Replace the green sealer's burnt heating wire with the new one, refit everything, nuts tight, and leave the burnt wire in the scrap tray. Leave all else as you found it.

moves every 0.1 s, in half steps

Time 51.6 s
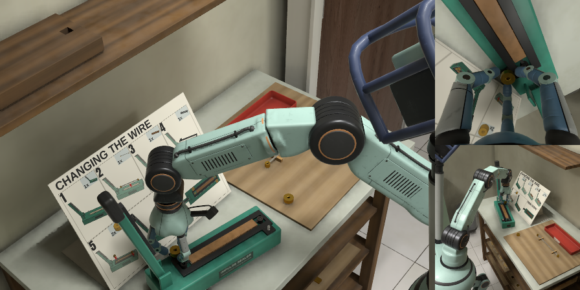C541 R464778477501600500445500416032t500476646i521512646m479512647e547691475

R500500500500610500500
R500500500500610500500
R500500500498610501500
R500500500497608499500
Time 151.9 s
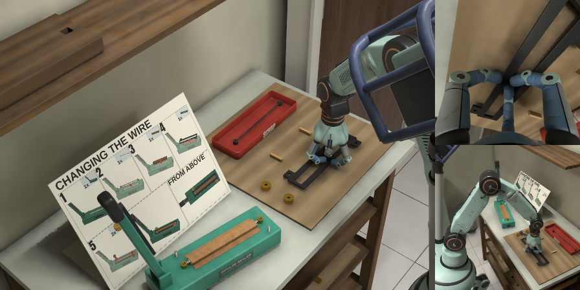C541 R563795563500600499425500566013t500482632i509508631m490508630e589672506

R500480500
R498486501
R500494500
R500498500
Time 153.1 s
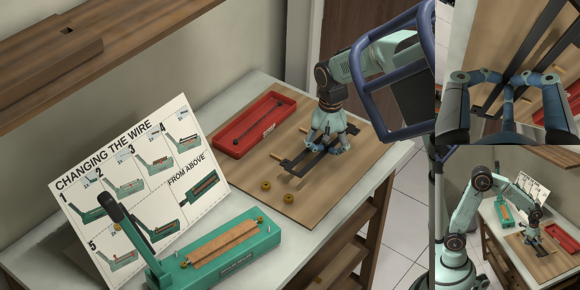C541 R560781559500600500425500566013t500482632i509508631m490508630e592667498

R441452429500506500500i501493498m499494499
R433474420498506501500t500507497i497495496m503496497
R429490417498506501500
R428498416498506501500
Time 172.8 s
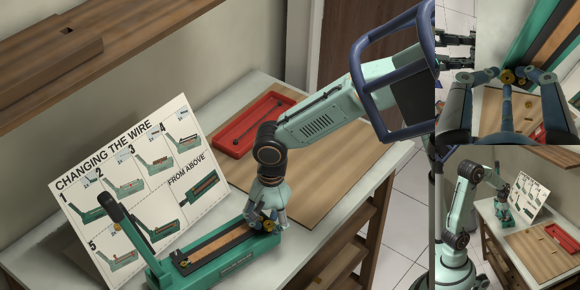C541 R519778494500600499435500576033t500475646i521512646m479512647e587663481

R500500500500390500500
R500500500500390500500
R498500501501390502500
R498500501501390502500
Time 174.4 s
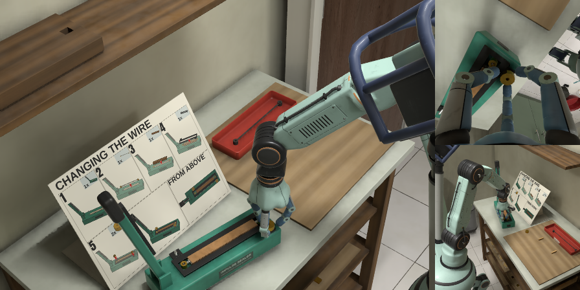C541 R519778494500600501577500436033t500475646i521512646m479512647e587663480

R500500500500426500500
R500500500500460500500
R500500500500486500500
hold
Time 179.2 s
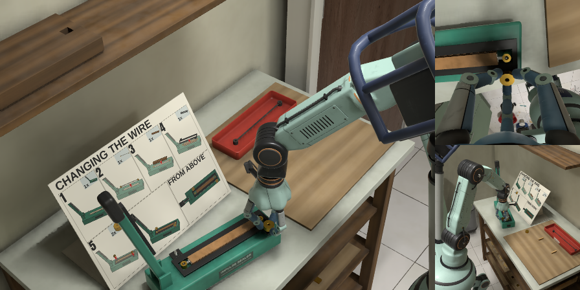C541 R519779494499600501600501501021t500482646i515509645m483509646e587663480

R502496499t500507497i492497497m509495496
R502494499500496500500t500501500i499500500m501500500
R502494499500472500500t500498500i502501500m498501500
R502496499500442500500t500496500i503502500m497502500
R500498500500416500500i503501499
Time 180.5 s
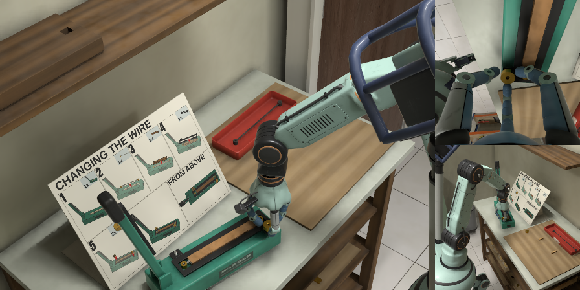C541 R519778494500600499472500596032t500476647i521512646m479512647e587663480

R498500501501390502500
R501500502500390500500
R500500500500390500500
R500500500500392500500
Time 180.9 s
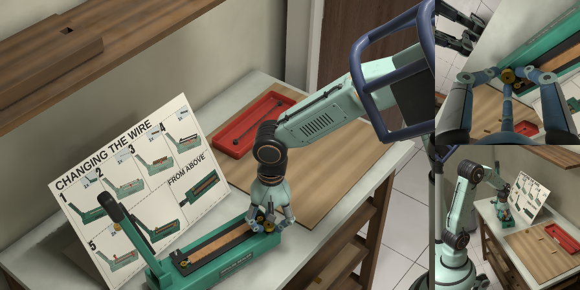C541 R519778494500600499415500553032t500476647i521512646m479512647e587663481

R500500500503390501500
R500500500503390501500
R500500500500390500500
R500500500500390500500
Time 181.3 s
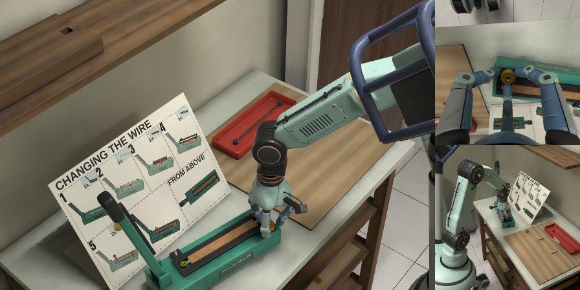C541 R519778494500600499407500463032t500476647i521512646m479512647e587663481

R500500500500390500500
R500500500503390501500
R500500500503392501500
R499500498500390500500
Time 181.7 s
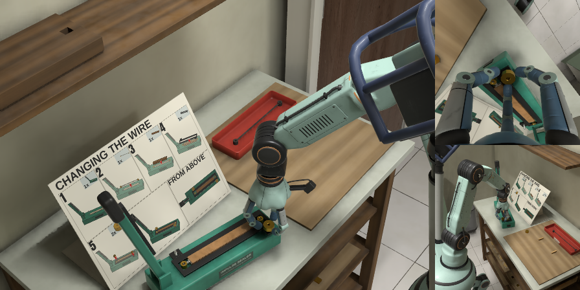C541 R519778494501600500463501407032t500476647i521512646m479512647e587663480

R499500498500388500500
R500500500501390502500
R500500500501390502500
R500500500502392499500
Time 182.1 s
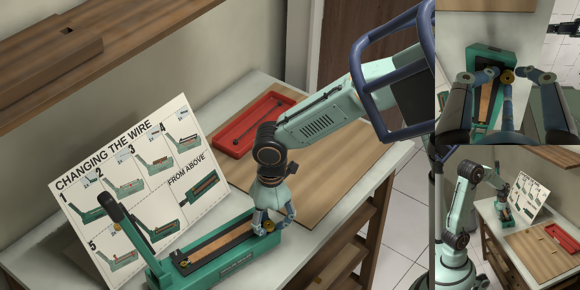C541 R519778494500600500535500406032t500476647i521512646m479512647e587663480

R500500500502394499500
R500500500500406500500
R501500502500426500500
R500500500501456502500
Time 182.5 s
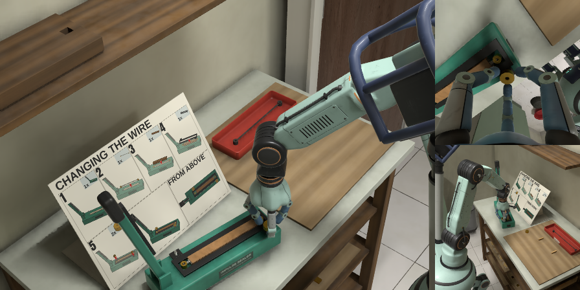C541 R519778494500600501592500460032t500476647i521512646m479512647e587663480

hold
hold
hold
R501502502t500505500i496498500m504497500
R501504502
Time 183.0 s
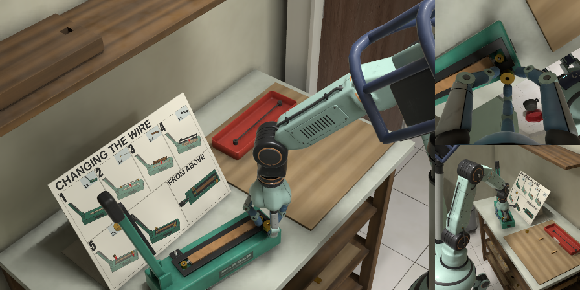C541 R519778494500600501594501466030t500477647i520512646m480512647e587663480

Rt500505500i496498500m505497500
R500500500499506498500t500505500i496498500m501500500
R500500500499530498500t500500499i496498500
R500502500500558500500t500502499i499499500m503498499
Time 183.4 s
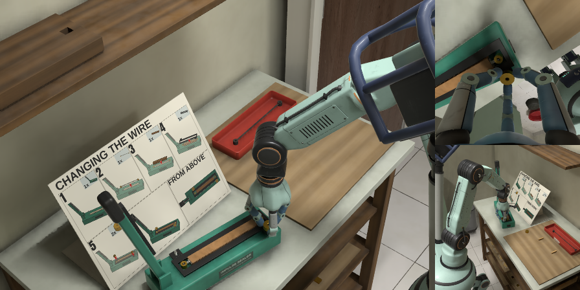C541 R519778494500600501590500457024t500480647i516509647m482511647e587663480

R500500500500584500500t500507497i494496497m510493496
R500500500500602500500t500512495i488494493m514490492
R500500500500608500500t500515494i483492491m517488490
R500500500498610501500
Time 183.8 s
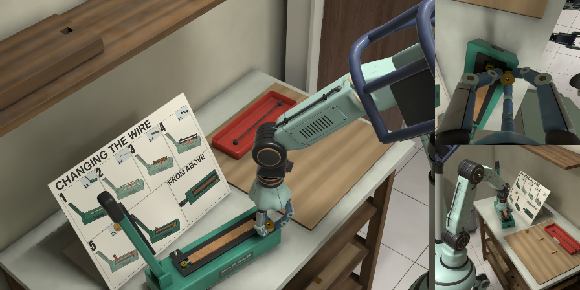C541 R519778494501600501539501408021t500482646i516508646m484511647e586663480

R500500500498608501500t500513494
R500498500499612498500i484492491
R500500500499610498500
R498500501500610500500
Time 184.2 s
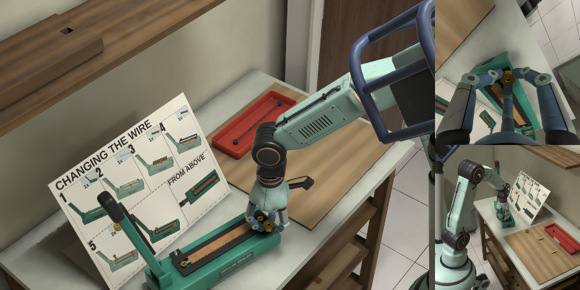C541 R519779494501600500459501409021t500482646i516509646m484511647e586664481

R498498501500610500500
R498500501498610501500
R498500501498610501500
R499498503498608501500
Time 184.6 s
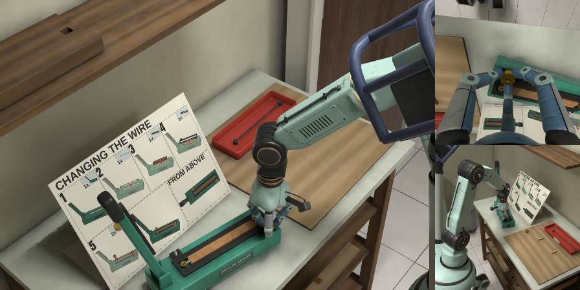C541 R519779494500600500405500469021t500482646i516509646m484511647e586663481

R499500503499608498500
R499500503499612498500i483493491m515487491
R499498503500610500500
R499498503500608500500
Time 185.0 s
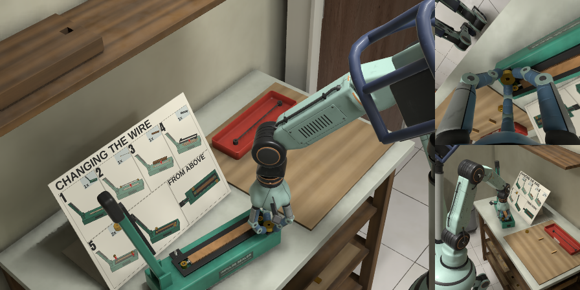C541 R519779494500600499413501549021t500482647i516509646m484510647e586663481

R501500502500610500500
R501500502500610500500
R501498502500608500500
R502500503500608500500
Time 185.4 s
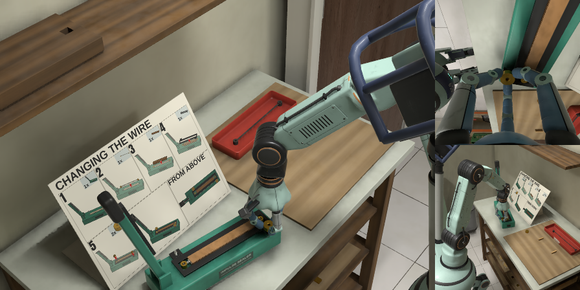C541 R519779494500600500467500594021t500482647i516509646m484510647e586663481

R502500503500610500500
R501498502500612500500
R503500501500610500500
R503500501500610500500
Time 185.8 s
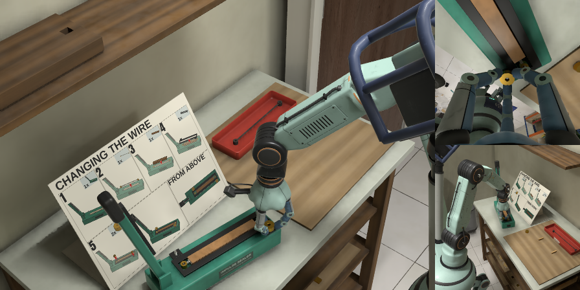C541 R519779494499600500557500582021t500482647i515509646m484509647e587663481

R503498501500610500500
R503500501500608500500
R503500501500594500500
R502498499500572500500
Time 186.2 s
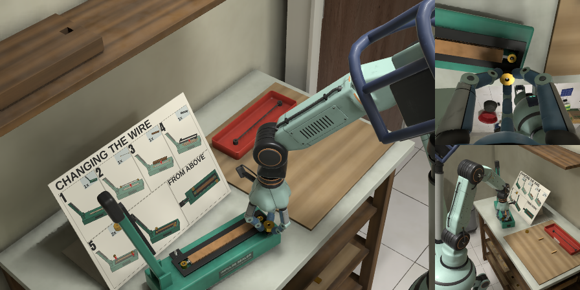C541 R519779494499600501598500519021t500482647i515508646m483509647e587663480

R500500500500542500500
hold
hold
R502498499500500500500t500510496i488495494m512491494
Rt500503499i496498498m504497498
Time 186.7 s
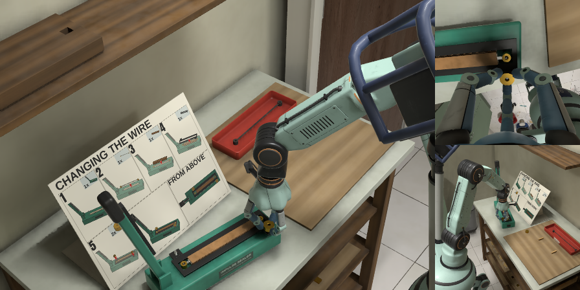C541 R519779494499600501600501501021t500481647i515509646m483509647e587663480

Rt500499500i501501500m499501500
R500500500t500497500i503502500m497502500
Rt500496500i504503500m496502500
R500500500t500494499i506504500m495503499
Ri504502500m497502499
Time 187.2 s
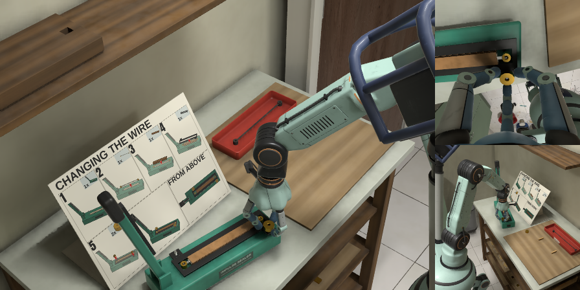C541 R519779494500600501600500501031t500476647i520512646m479512647e587663480

Rt500498500
R500498500m500501500
R500486500
R501474502500496500500
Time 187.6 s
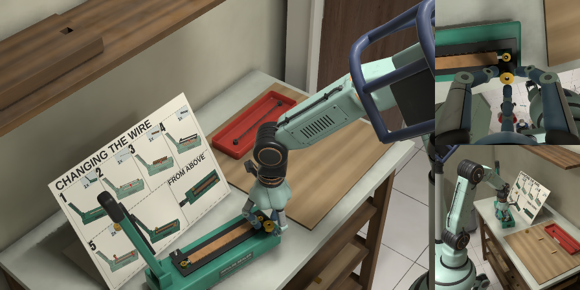C541 R519778494500600501600500501035t500474647i522513646m478513646e587663480

R501472509500472500500
R499476517500444500500
R498482526500418500500
R499490532500400500500
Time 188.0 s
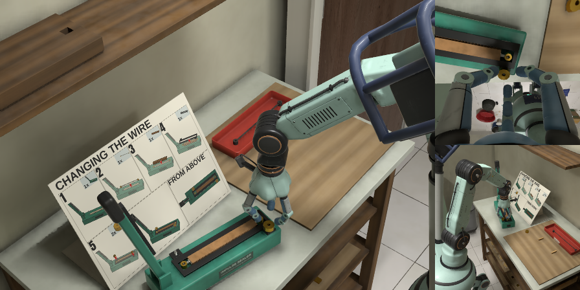C541 R519772497499600501596501529035t500474647i522512646m478513646e590662480

R501494535500392500500
R501496535503392501500
R500498533503392501500
R500498533502390499500
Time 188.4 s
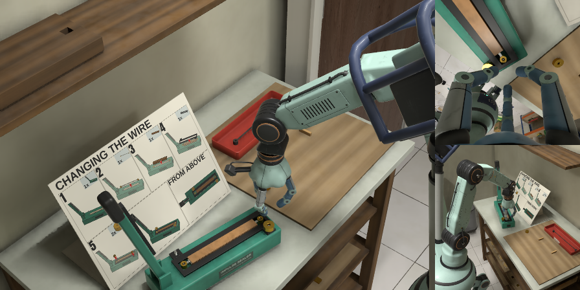C541 R519771505499600500536500593035t500474647i522512646m478513646e589663482

R500500533500390500500
R500500533500392500500
R500498533501392502500
R500498533503390501500
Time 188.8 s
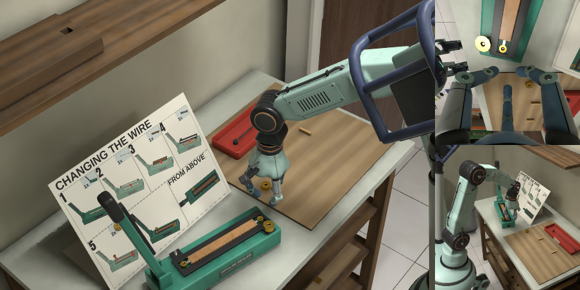C541 R519771512499600499457501590035t500474647i522512646m478513646e588663484

R500500533503392501500
R500502533502392499500
R500502533502390499500
R500500533500390500500
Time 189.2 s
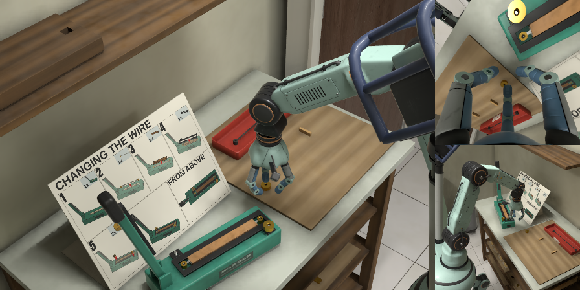C541 R519771518500600499408500540035t500474647i522512646m478513646e586665486

R500500533501390502500
R500504533503392501500
R500504533503392501500
R499504532502390499500
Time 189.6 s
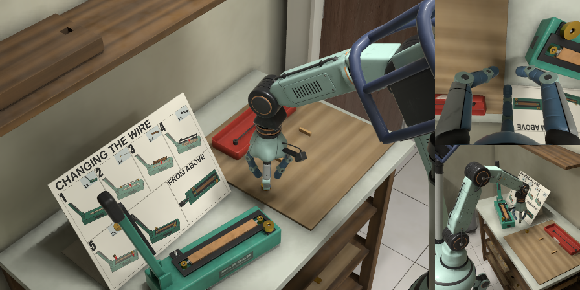C541 R519771527500600499413500451035t500474647i522512646m478513646e584666488

R499508532502392499500
R500510533500390500500
R500512533501394502500
R500516533503392501500
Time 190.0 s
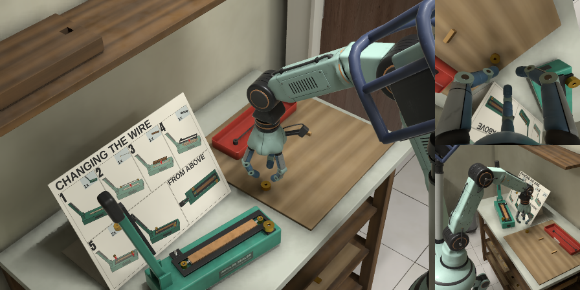C541 R520773534501600499476500403035t500474647i522512646m478513646e582668492

R500524533503392501500
R501532531503400501500
R501540523502424499500
R500542514500450500500
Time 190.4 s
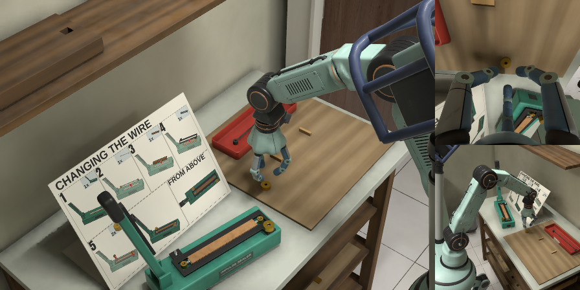C541 R520779540501600500541500409035t500474647i522512646m478513646e578672496

R500530507501474502500
R501514502
R502506499
hold
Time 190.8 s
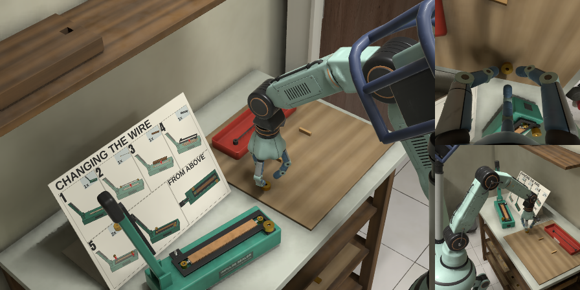C541 R520784541500600501555501417035t500474647i522512646m478513646e577673497

hold
R500500500
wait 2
R500510500
R501520502
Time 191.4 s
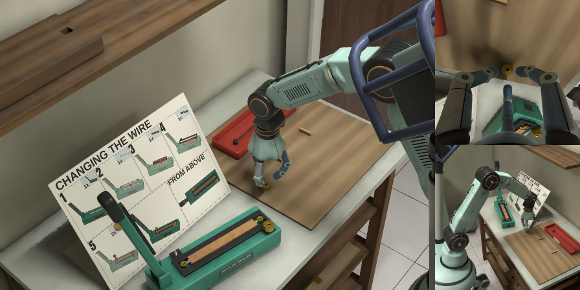C541 R520785541500600501555501417035t500474647i522512646m478513646e576673497

R499528503
R498532501
R500530500
R500522500
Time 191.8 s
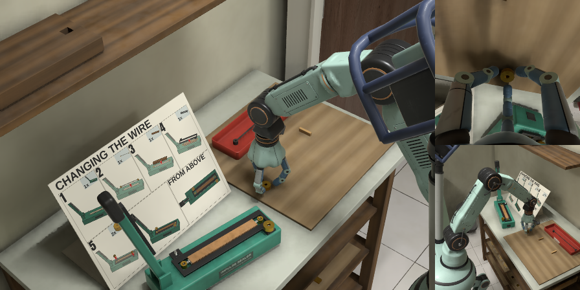C541 R520791541500600501555500417035t500474647i522512646m478513646e574676499

R500512500
hold
hold
hold
Rt500506500i497498501m503498501
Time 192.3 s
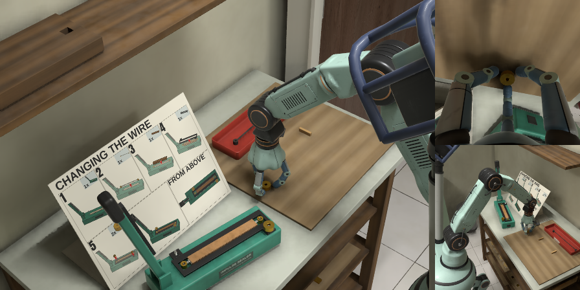C541 R520793541500600501555501417035t500474647i522512646m478513646e573676500

hold
Rt500506500i496498500m504497500
Rt500506500i495497500m505497500
Rt500506500i495497500m505497500
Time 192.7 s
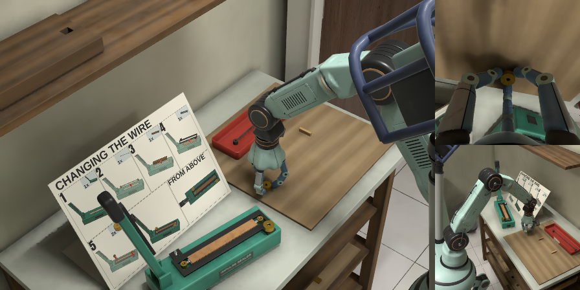C541 R520793541500600501555501417024t500482647i518510647m482511647e573676500

Rt500500499i498499500m501499500
Rt500506497i493496496m507496496
Rt500511494i487493492m513492492
Rt500515493i483491490m518490490
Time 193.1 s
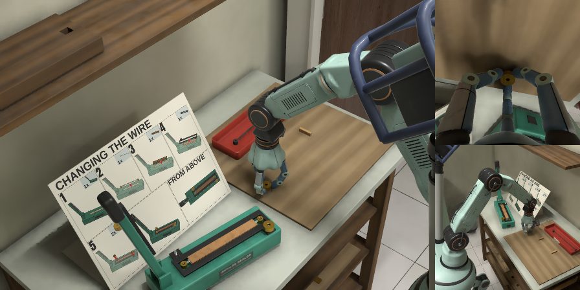C541 R520793541500600501555501417021t500482646i516509646m483510646e573676500

Ri484491491
R500494500t500513494
R500482500i485490492
R499458498
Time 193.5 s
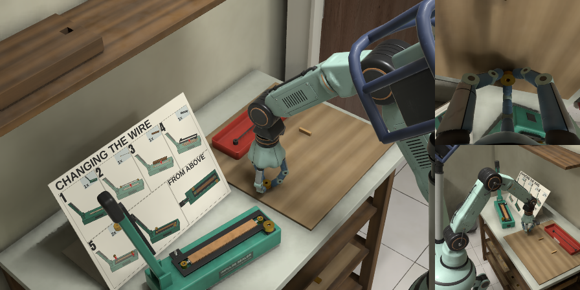C541 R520791541500600501555501417021t500483646i516510646m483510646e574675499

R496434493500498500500
R484420479499492498500
R466418460499486498500
R450436442500482500500
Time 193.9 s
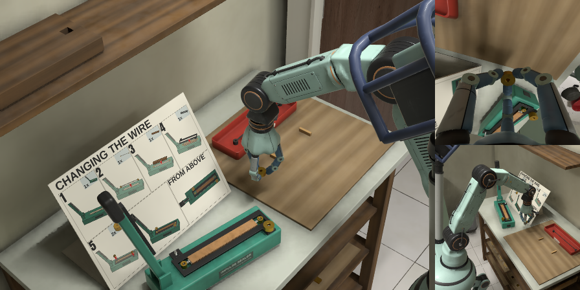C541 R514774535500600501561501421021t500483646i516509646m483510646e578671494

R438458428500476500500
R433478420500472500500
R429492417498472501500
R429500417497472499500
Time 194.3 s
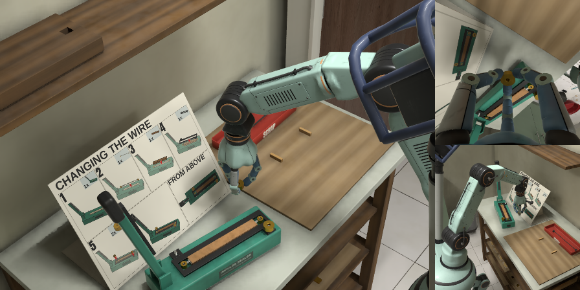C541 R500770518500600501576501435021t500483646i516509646m483510646e574671489

R431502416497472499500
R430500415498472501500
R432500418499472503500
R432500418499472503500
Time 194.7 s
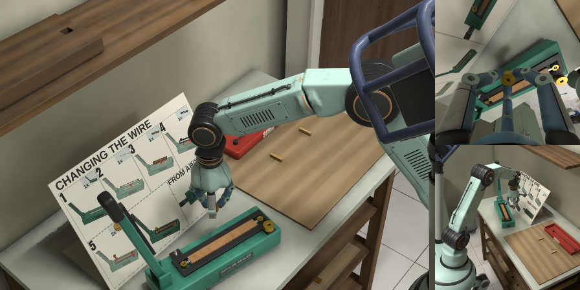C541 R486770502500600501587500451021t500483646i516509646m483510646e565676484

R431500416500472500500
R429502417500472500500
R434506421498474501500
R444510434498478501500
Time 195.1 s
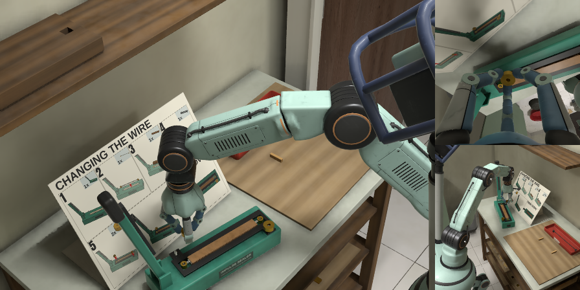C541 R469771482500600501596500472021t500483646i516509646m483510646e554684478

R458514451498484501500
R476514470498490501500
R491508489
R499504498
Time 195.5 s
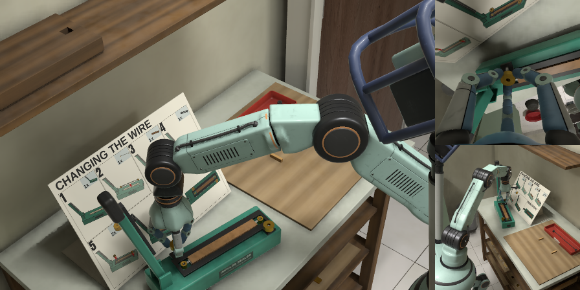C541 R464773477500600501597500478021t500483646i516509646m483510646e548689475

R501502502
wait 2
R500500500
Ri485489491
hold
